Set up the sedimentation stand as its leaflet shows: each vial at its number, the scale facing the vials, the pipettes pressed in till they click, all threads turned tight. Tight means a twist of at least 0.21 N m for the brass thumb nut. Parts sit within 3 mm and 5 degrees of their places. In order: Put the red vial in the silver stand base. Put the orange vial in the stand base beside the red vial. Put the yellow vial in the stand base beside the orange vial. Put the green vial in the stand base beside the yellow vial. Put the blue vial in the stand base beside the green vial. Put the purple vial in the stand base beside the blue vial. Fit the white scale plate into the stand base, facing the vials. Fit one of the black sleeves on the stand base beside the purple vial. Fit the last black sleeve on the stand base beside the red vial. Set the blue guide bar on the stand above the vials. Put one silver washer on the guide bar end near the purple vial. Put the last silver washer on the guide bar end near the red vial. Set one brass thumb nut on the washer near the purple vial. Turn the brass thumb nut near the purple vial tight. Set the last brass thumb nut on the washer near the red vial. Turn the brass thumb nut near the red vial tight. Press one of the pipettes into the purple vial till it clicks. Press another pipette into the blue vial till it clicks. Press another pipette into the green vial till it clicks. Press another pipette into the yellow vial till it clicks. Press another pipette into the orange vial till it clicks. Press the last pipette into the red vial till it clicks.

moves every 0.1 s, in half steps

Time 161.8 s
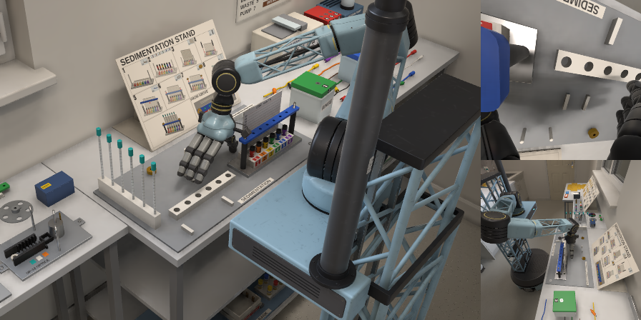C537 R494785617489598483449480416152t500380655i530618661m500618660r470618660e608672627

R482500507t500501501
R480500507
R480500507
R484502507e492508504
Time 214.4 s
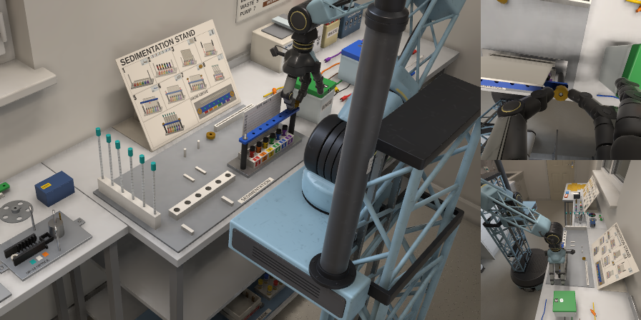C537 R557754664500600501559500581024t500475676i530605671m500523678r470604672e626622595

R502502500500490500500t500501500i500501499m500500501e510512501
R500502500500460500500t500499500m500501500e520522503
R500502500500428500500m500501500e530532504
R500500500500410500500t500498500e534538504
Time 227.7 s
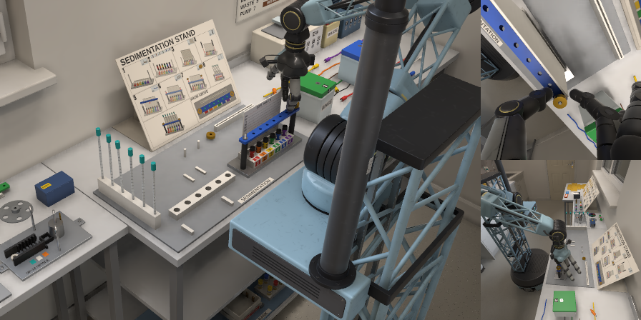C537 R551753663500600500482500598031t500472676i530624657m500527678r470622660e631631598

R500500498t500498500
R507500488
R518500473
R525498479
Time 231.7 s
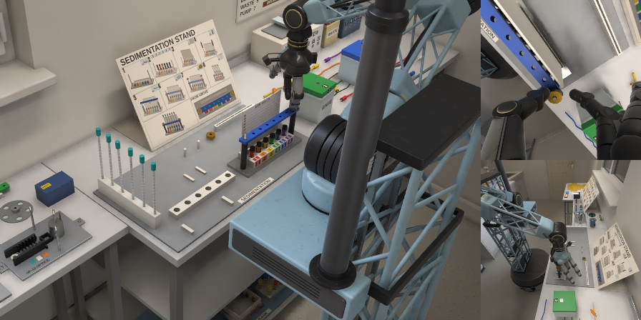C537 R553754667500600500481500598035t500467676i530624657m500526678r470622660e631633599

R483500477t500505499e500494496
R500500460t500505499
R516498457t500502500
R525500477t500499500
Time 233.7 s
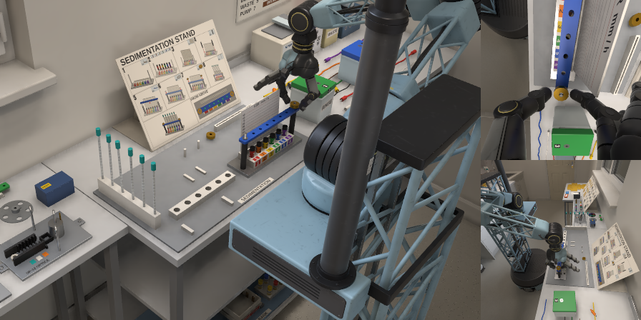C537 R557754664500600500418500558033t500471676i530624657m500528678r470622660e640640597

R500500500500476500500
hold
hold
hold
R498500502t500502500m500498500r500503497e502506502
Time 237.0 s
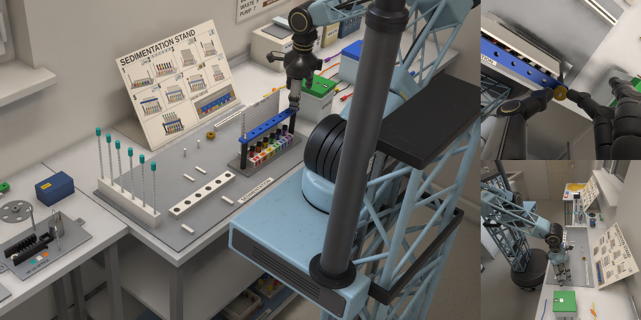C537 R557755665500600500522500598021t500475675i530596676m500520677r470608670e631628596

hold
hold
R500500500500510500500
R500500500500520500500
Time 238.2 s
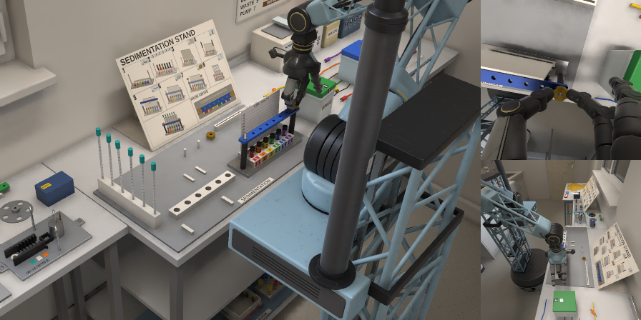C537 R557755665500600500555500583021t500475675i530596676m500520677r470608670e627624596

R500500500500516500500
hold
hold
R500498500500500500500t500514495i500499500m500480492
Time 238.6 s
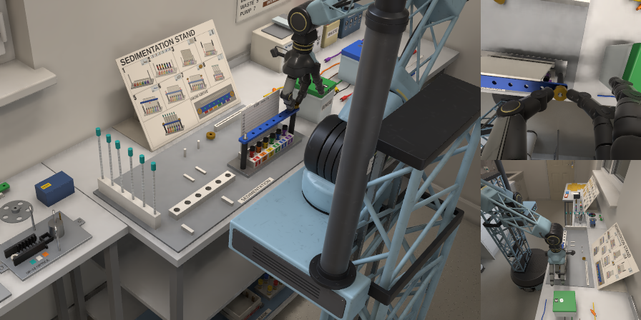C537 R557755665500600500560500580021t500475675i530596676m500520677r470608670e626623596

R500496500500498500500t500505499m500493498
R500496500500494500500t500499500i500501500m500500501
R500498500500490500500i500501500m500501500
R500498500500474500500t500499499e512512501
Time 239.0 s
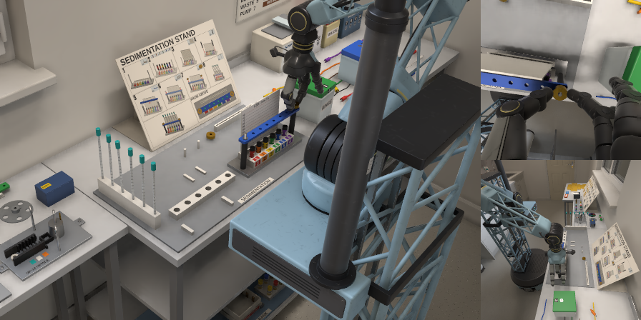C537 R557754665500600500557500582025t500473676i530596676m500522678r470608670e626623596

R500500500500454500500m500500499
R500500500500430500500t500498500m500502499e528530502
R500500500500416500500t500498500
R498500500500408500500t500498500e532540504
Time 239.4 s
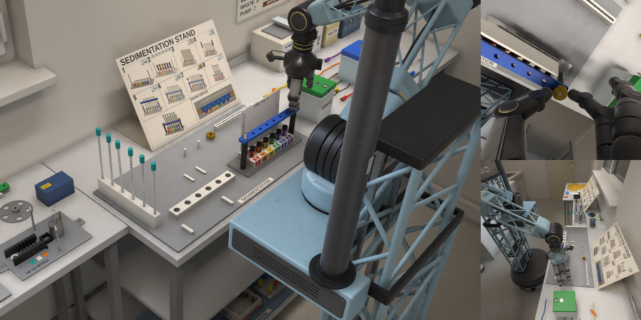C537 R557754665500600500516500599029t500472675i530596676m500524677r470608670e631628596

R498500500500408500500
R500500500500412500500i500505497m500501500r500503498e528538502
R500500500500442500500t500501500i500516491m500502501r500508494
R500500498500476500500i500517490m500502501r500507495
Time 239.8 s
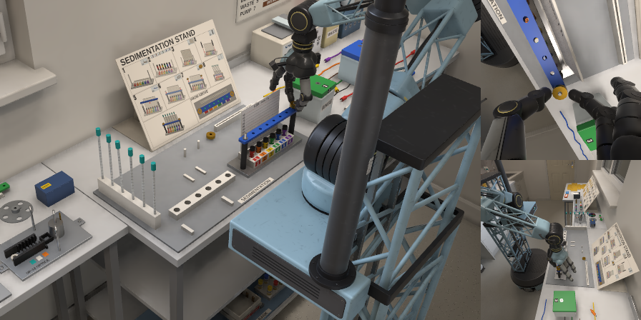C537 R557754665500600500460500592031t500471675i530602673m500525677r470611668e636635597

R498500500t500500501i500516490m500502501
Ri500514490r500505496
Ri500511492r500505496
Rt500503500i500507494m500497500r500510492
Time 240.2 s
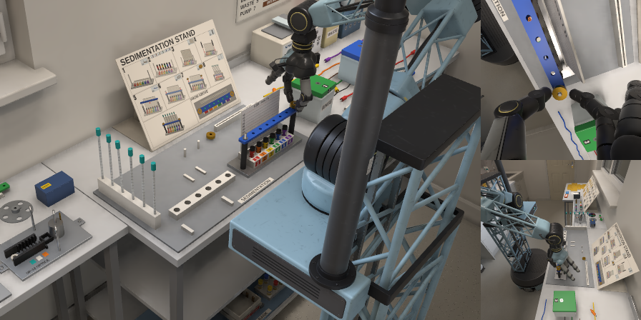C537 R557754665500600500458500591032t500471676i530622660m500526678r470616665e636635597

R502502498t500506500m500495500
Rm500495500
R502502500500502500500t500500499m500495500
Rt500503499m500495499
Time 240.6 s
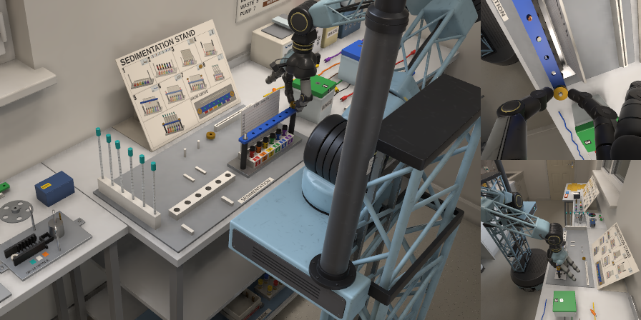C537 R557755664500600500459500591025t500474676i530623659m500523678r470624657e636635597

R500500500500502500500t500511496i500499501m500484494r500495504
R500500500500504500500t500519493i500495504m500475489r500493506
R500500500500510500500t500521492i500491507m500471487r500492506
R500498500500514500500t500521492i500491507m500471487r500492506
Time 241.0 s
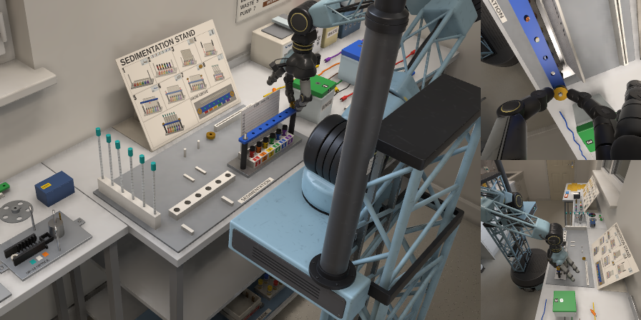C537 R557755665500600500462500593022t500475675i530618663m500521678r470618662e636635597

R500498500500516500500i500492506r500492506e498496500
R500498500500516500500i500492505r500492505
R500498500500516500500i500493505r500492505
R500498500500518500500i500493504r500492505
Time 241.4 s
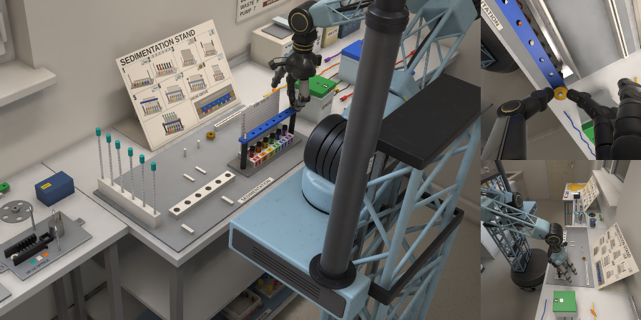C537 R557755664500600500473500596021t500476675i530608670m500520677r470608669e635634597

R498500500500518500500i500494503r500492505
R500500500500518500500i500498501r500492505
R500498500500516500500i500496502r500493504e498498500
R500498502500514500500
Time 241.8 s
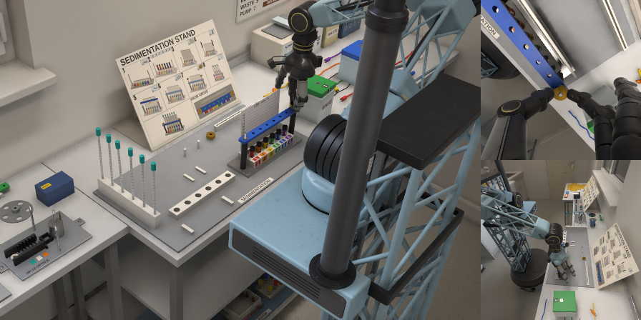C537 R557755664500600500484500599021t500476675i530603673m500521678r470599675e634632597

R500500502500512500500
R500500500500510500500i500497501
R500498500500508500500
R500498502500506500500i500497501r500499500
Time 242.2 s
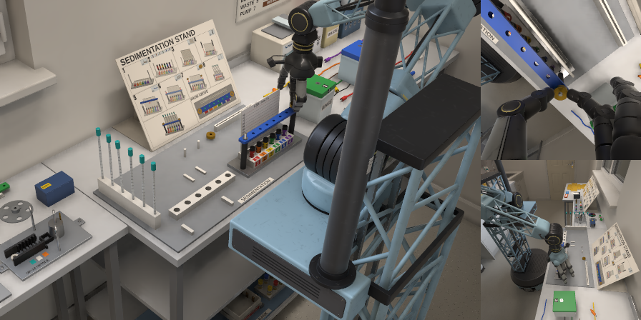C537 R557755664500600500490500600021t500476675i530598675m500521678r470597676e634632596

R500500502500506500500i500497501
R500500500500506500500
R500500500500508500500i500498501r500498500
R498500500500508500500
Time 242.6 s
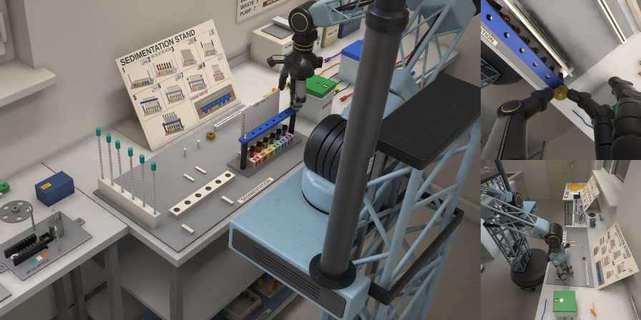C537 R557755664500600500493500600021t500476675i530595676m500520677r470595676e634631596

R498498500500508500500
R500500502500508500500
R500500502
R500500500500508500500
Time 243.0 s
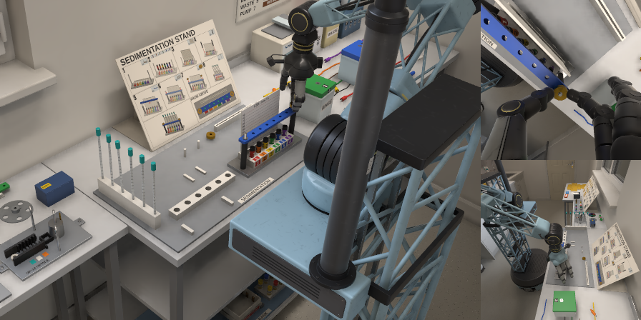C537 R557755664500600500497500600021t500476675i530594676m500520677r470594676e633631596

R500500500500508500500
R500500502500508500500
R500500502500508500500e500502502
R500500500500508500500e500502502
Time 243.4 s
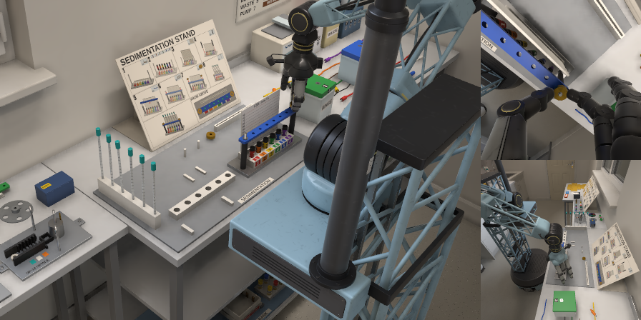C537 R557755664500600500501500600021t500476675i530594676m500520677r470594676e633630596

R500500500500508500500e498500500
Re496498500
R500498502500506500500
R500500502500508500500
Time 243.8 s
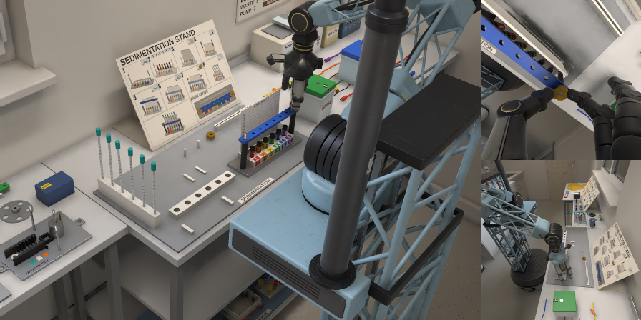C537 R557755664500600500505500600021t500476675i530594676m500520677r470594676e633630596

R500500502500508500500
R500500502500508500500
R500500502500508500500
hold
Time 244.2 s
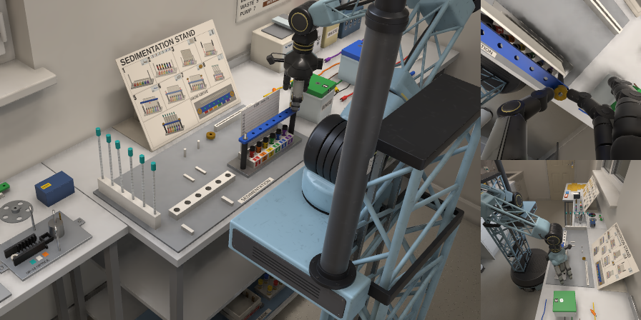C537 R557755664500600500509500600021t500476675i530594676m500520677r470594676e632629596

R500498502500506498500
R500498502500508500500
R500500502500508500500
R500500500500506500500
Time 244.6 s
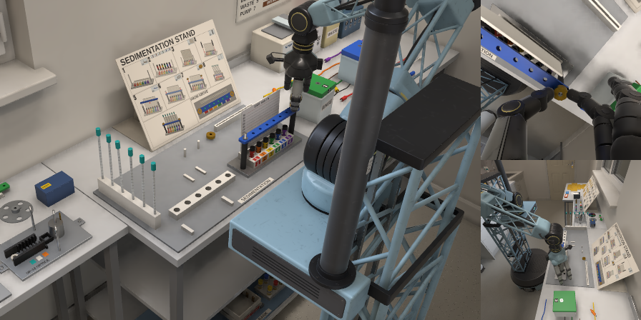C537 R557755664500600500513500599021t500476675i530594676m500520677r470594676e631629596

R500500500500506500500e500502500
R500498500500508500500e502502500
R500498500500512500500e498498500
R500500500500512500500
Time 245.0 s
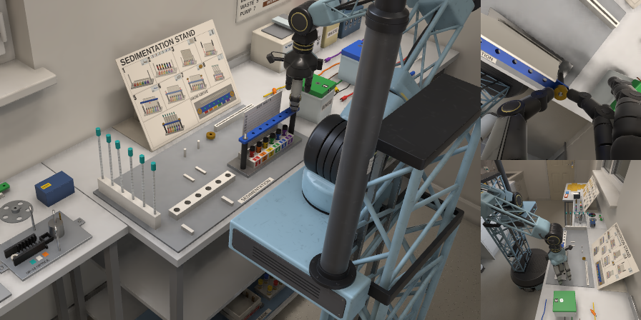C537 R557755664500600500519500598021t500476675i530594676m500520677r470594676e631629596

hold
hold
R500500500500508500500
R500498500500514500500
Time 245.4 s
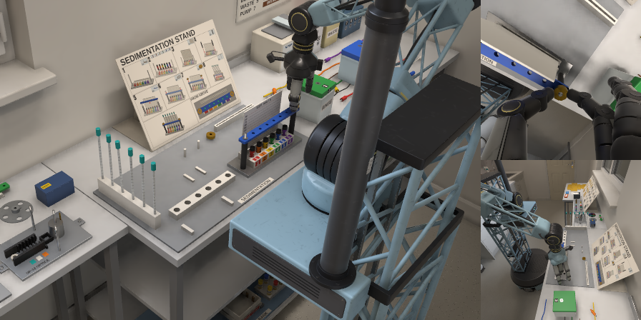C537 R557755664500600500523500597021t500476675i530594676m500521677r470594676e631628596

R500498500500518500500
R500500500500518500500
R500500500500518500500e494496502
R500500500500518500500
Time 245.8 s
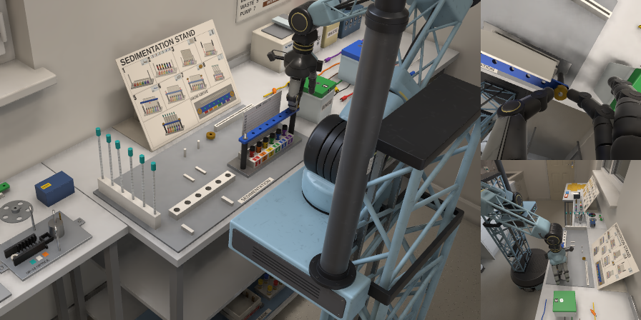C537 R557755664500600500533500594022t500476675i530594676m500521678r470594676e630626596

R500500502500514500500
R500500500500510498500
R500500500500508498500
R500500500500508500500
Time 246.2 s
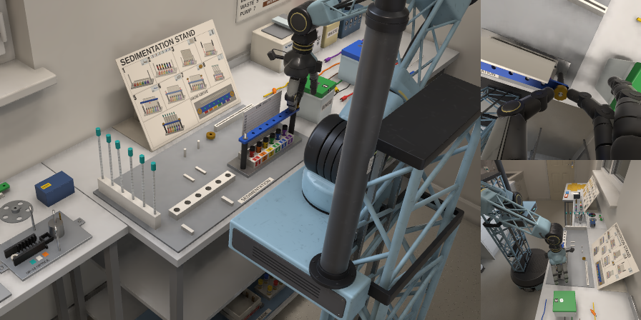C537 R557755664500600500540499592021t500476675i530594676m500521678r470594676e628625596

hold
R500500500500506500500
R500500500500512500500e500500500
R500500500500516500500
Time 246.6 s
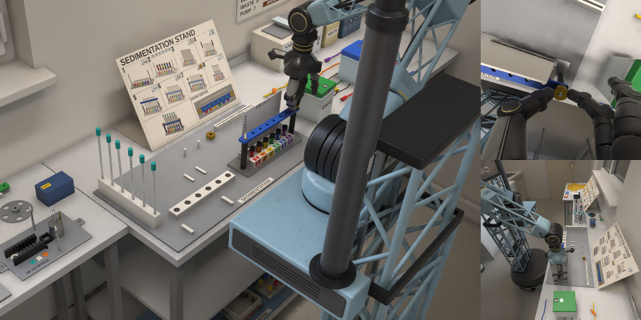C537 R557755664500600501544499590022t500476675i530594676m500521678r470594676e628625596

R500500500500518500500
R500500500500518500500
R500500500500514500500
R500500500500498500500
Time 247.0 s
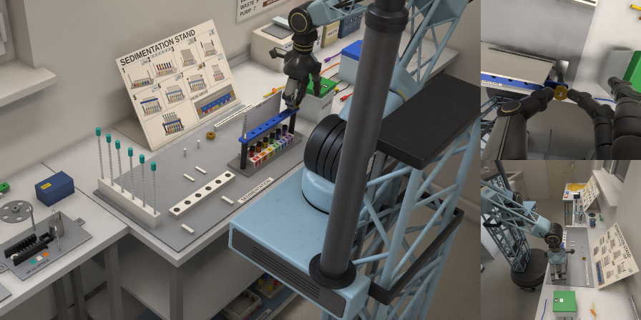C537 R557755664500600501553499585022t500476675i530594676m500521678r470594676e627624596

hold
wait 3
R500500500500502500500t500515495m500477490
Rt500505499m500492498
R500500500500500500500t500499500m500500501
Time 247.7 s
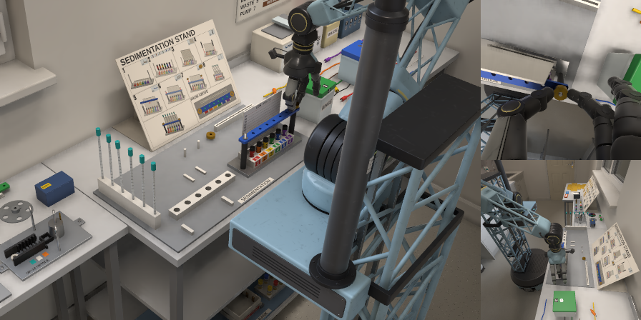C537 R557755664500600501549499587024t500475676i530594676m500522678r470594676e627624596

Rm500501500
R500500500500500500500t500499499
R500496500500500500500m500500499
R500482500t500498500i500504498m500503500r500504498
R498466500500498500500t500493500i500513494m500508499r500513494e503488488
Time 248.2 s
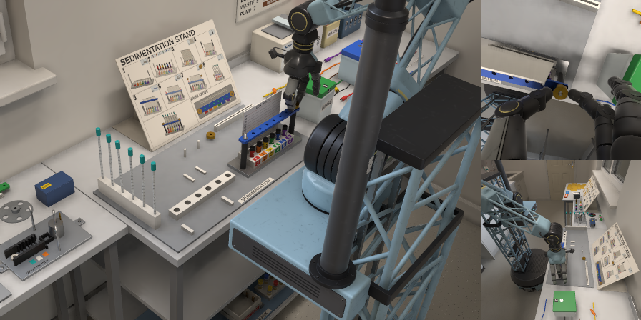C537 R557754664500600501548499587028t500473675i530595676m500524678r470595676e627623595

R494446498500492500500i500519489m500508500r500516491e503482482
R488436499500486500500t500495500i500518489m500505500r500520488e501478480
R478438499500476500500i500514490r500517488e497482486
R470450498500468500500i500511491r500513491e496492496
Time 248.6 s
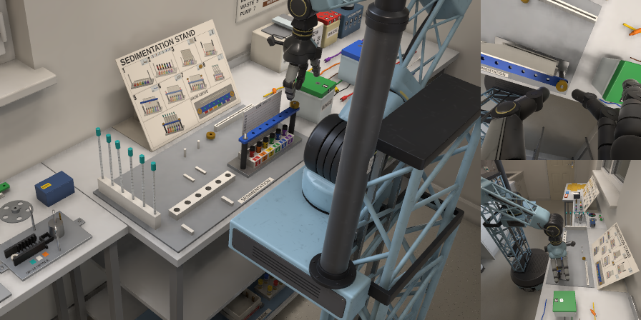C537 R555742664500600501540499592041t500467676i530616664m500531678r470617663e628619591

R466462498498462500500i500508493r500507494e496502504
R464472498498462500500r500504497e495508510
R464480498500460500500e495512514
R464486498500460500500r500504497e495512516
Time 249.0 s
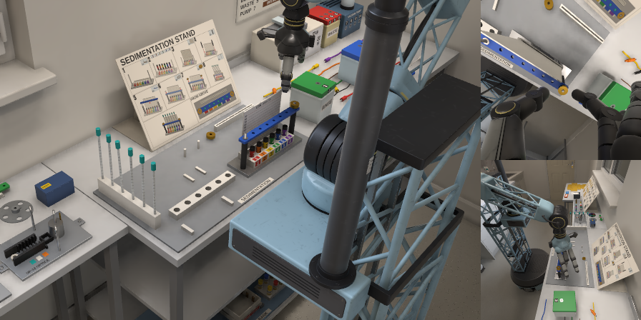C537 R548736664500600501514499599041t500466676i530624658m500531678r470623659e627620593

R464492498500460500500r500502498e495516518
R462494498500462500500e493518520
R464498498500462500500
R464500496500460500500r500502498
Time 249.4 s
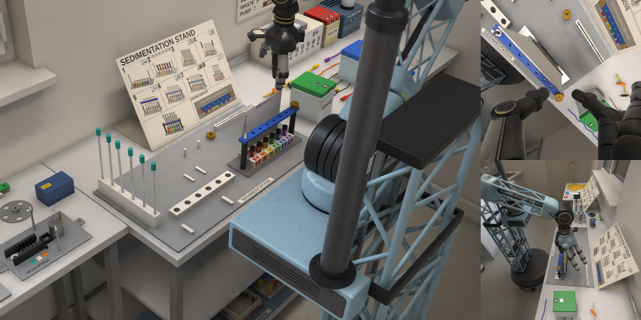C537 R540734663500600501486499599041t500466676i530624657m500531678r470623659e626623597

R464504496500460500500
R464506498500460500500r500503497e491524525
R466508498500462500500e494528526
R464510498498462502500e492528527
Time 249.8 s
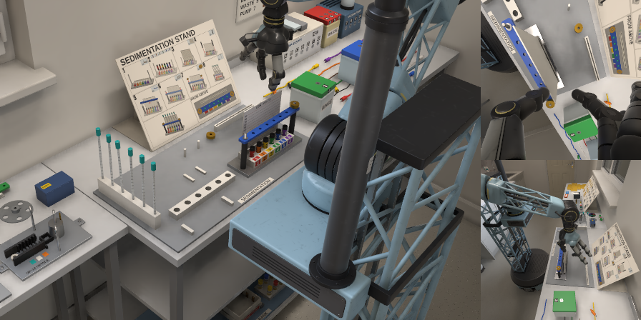C537 R533735663500600501459500591041t500466676i530624657m500531678r470622659e624628601

R464510498500462500500e487524525
R464512496500460500500
R464516496500460500500
R464518498500462500500
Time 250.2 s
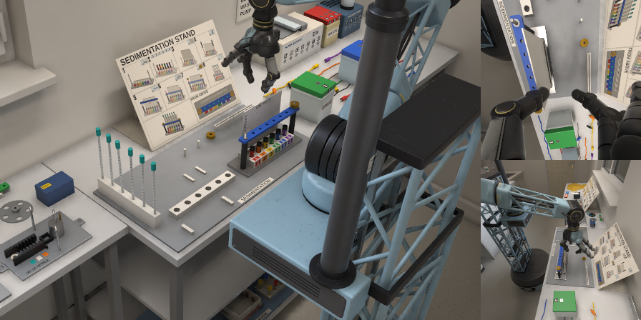C537 R526738662500600500435500576041t500466676i530624657m500531678r470622659e620633607

R464520498500462500500e486530527
R464520498500460500500e488532527
R466522498500460500500e485532525
R464522498500462500500e481528525
